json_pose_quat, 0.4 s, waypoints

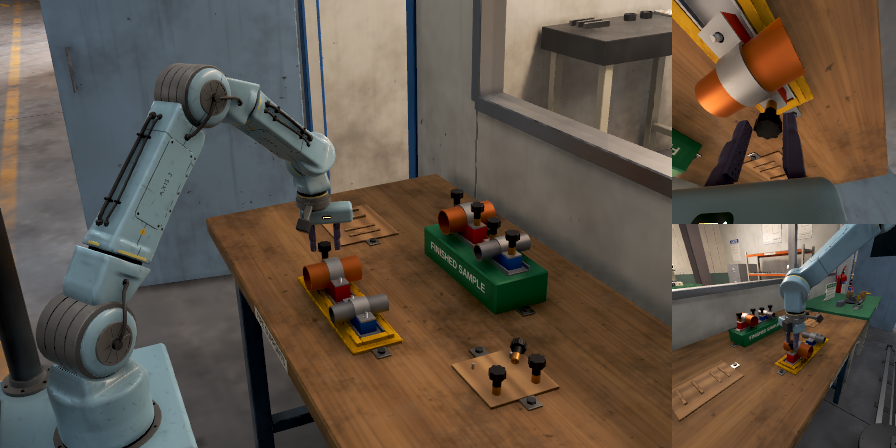R 523 295 99, 0 0 -100, -95 31 0, 37. Base. Camera 99 -1048 774, 30 86 -41, 93 -35 -6
{"arm": {"position": [0.523, 0.295, 0.099], "rotation": [0.001, -0.585, 0.811, 0.000], "gripper": 0.037}, "base": [0.000, 0.000, 0.000]}

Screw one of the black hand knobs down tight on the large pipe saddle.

{"arm": {"position": [0.525, 0.280, 0.098], "rotation": [0.001, -0.881, 0.472, 0.000]}}
